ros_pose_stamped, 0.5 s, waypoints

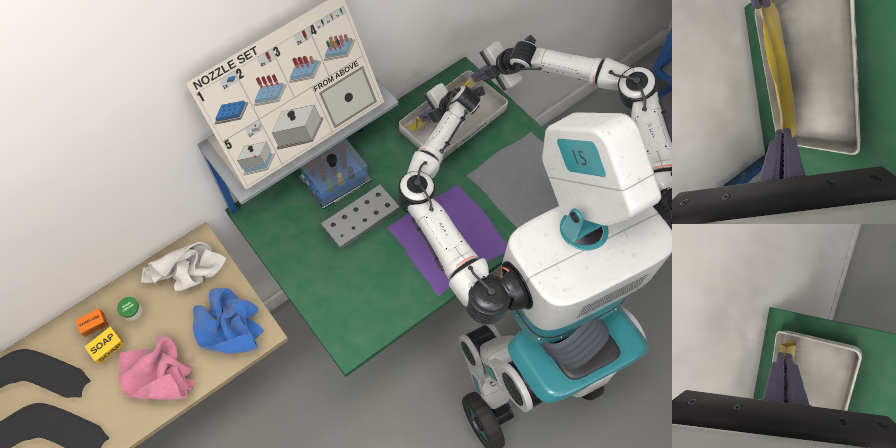R 734 -161 98, 55 13 -82, -80 -20 -57, 2. L 682 46 98, 55 13 -82, -80 -19 -57, 2. Base. Camera -368 666 1763, 45 -13 -88, -43 -90 -9
right_pose: {position: {x: 0.7341, y: -0.1606, z: 0.0983}, orientation: {x: -0.751, y: 0.590, z: -0.182, w: 0.233}}
right_gripper: {position: 0.0025}
left_pose: {position: {x: 0.6821, y: 0.0463, z: 0.0979}, orientation: {x: -0.749, y: 0.592, z: -0.183, w: 0.233}}
left_gripper: {position: 0.0025}
base: {forward: 0.0000, left: 0.0000, turn_left: 0.000}

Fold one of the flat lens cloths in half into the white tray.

right_pose: {position: {x: 0.7161, y: -0.1656, z: 0.0792}, orientation: {x: -0.756, y: 0.594, z: -0.169, w: 0.217}}
right_gripper: {position: 0.0020}
left_pose: {position: {x: 0.6637, y: 0.0427, z: 0.0791}, orientation: {x: -0.755, y: 0.597, z: -0.168, w: 0.216}}
left_gripper: {position: 0.0022}
base: {forward: 0.0000, left: 0.0001, turn_left: 0.000}
